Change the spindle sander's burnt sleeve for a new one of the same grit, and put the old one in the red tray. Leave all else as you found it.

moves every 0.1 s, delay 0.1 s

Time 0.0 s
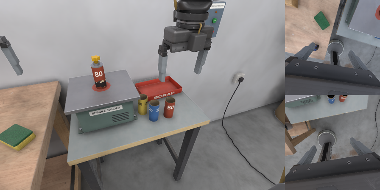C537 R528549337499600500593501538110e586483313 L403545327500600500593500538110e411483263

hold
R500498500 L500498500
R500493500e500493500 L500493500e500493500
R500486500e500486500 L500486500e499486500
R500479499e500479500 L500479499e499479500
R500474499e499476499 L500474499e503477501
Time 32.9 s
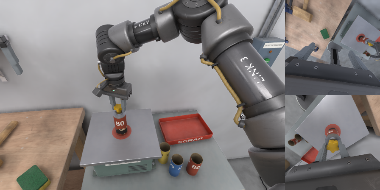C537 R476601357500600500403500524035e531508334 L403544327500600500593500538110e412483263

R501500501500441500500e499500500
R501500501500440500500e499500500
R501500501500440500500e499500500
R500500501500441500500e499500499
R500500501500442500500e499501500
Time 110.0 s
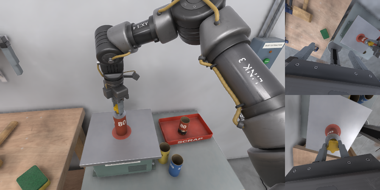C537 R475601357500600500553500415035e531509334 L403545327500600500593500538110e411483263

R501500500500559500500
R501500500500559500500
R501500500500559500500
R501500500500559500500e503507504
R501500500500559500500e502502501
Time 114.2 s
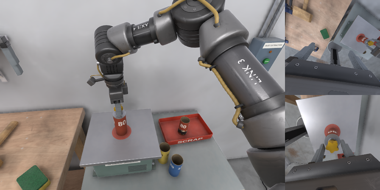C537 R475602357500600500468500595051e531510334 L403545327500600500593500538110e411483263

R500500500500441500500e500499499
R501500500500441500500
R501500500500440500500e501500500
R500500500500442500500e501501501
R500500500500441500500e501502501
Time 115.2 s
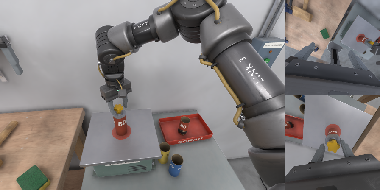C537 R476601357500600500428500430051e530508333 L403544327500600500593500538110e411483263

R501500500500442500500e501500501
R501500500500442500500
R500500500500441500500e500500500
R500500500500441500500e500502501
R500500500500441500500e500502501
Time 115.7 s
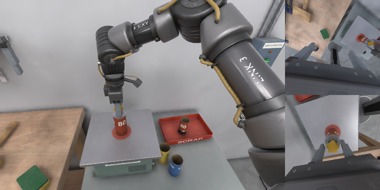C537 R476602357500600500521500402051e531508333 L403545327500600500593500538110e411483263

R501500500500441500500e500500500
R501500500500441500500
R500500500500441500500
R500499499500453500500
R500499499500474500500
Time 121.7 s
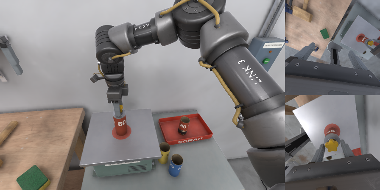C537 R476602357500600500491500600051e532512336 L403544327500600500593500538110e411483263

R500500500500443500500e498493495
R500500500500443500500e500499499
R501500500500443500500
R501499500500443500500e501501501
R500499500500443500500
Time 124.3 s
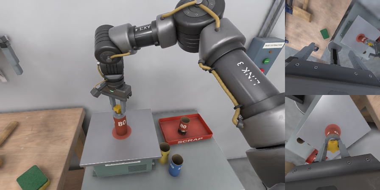C537 R475602356500600500415500552037e533515338 L403544327500600500593500538110e411483263

R503500502500541500500
R507500503500521500500
R509500503500509500500 L506499502
R510500503
hold
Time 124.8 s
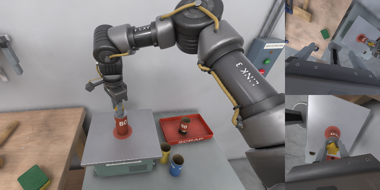C537 R475602356500600500443500582034e533516338 L404545327500600500593500538110e413483263

R510500503500506500525
hold
hold
L503499500
hold
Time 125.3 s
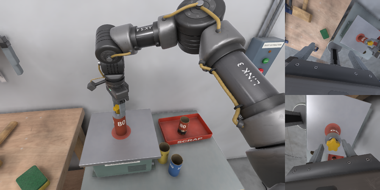C537 R476602357499600500447500585059e533516338 L403544327500600500593500538110e410483263

R495500499500500499500 L495500498
R495494498 L496500498
R498483499
R503469499
R506457498e504467483
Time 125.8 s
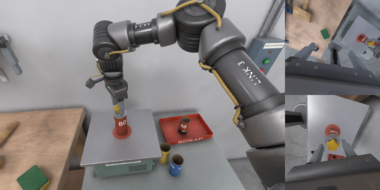C537 R475598356500600500447500585059e533514337 L403545327500600500593500538110e412483263

R512454494e511461480 L503500500
R519458487e522465484
R523469483500500500540e529476491 L499500499
R523480485500500500540
R518489490500500500540
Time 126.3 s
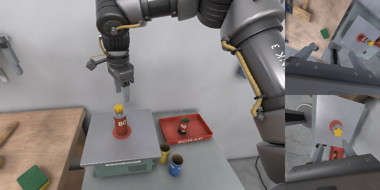C537 R482580353500600500447500585059e541499331 L404545327500600500593500538110e411483263

R510495496499500500539
hold
hold
hold
hold
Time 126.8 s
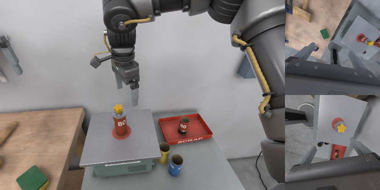C537 R486577350500600500447500585110e546497330 L403545327500600500593500538110e411483263

hold
hold
hold
hold
R499500500
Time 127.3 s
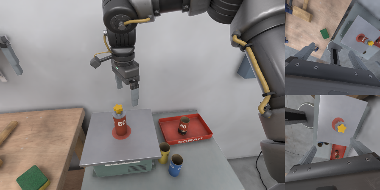C537 R486577350500600500447500585110e545497330 L403544327500600500593500538110e411483263

hold
hold
R500500499
hold
hold
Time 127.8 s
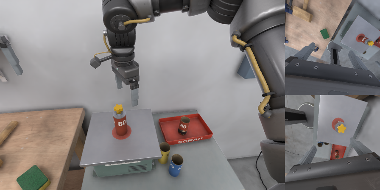C537 R486577350500600500447500585110e545497330 L403544327500600500593500538110e411483263

hold
hold
hold
hold
hold
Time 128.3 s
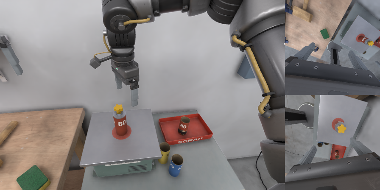C537 R486577350500600500447500585110e545497330 L403545327500600500593500538110e411483263

hold
hold
hold
hold
hold
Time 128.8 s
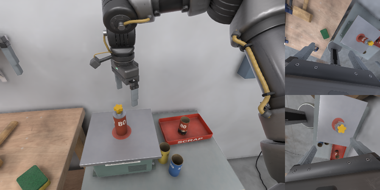C537 R486577350500600500447500585110e545497330 L403544327500600500593500538110e411483263

done
